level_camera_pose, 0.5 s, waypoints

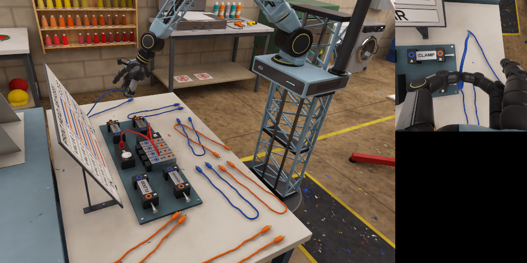R -300 579 1197, -48 87 -7, -34 -11 93, 0, tips 0 -13 157, 30 95 176, 0 9 160, -30 95 177. Base. Camera 746, 4 54 84, 100 -8 0
R425645549452587493466489593000t500500500i500500500m500500500r500500500 B500500500

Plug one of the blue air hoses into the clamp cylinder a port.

R425635534421561497494496600000t500510494m500482489
